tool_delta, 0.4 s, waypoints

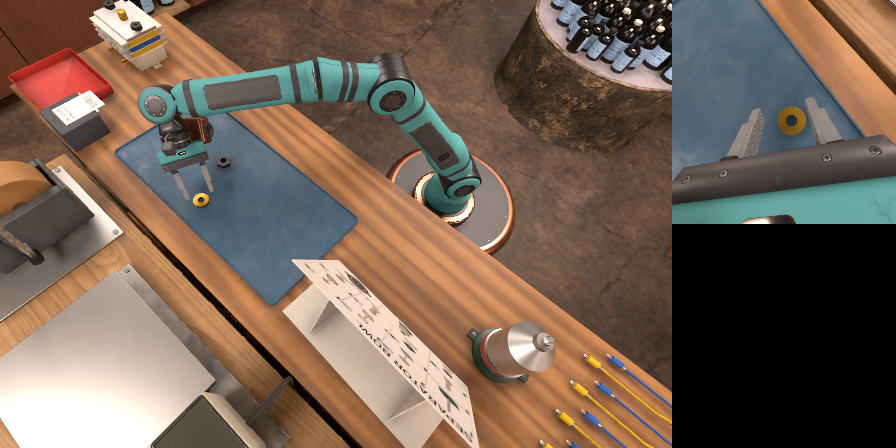R -295 817 510, 29 76 -58, -90 0 -44, 52. Base. Camera 874, 7 88 46, 100 -8 0

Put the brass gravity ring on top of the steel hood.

R476504526500500500500 B500500500
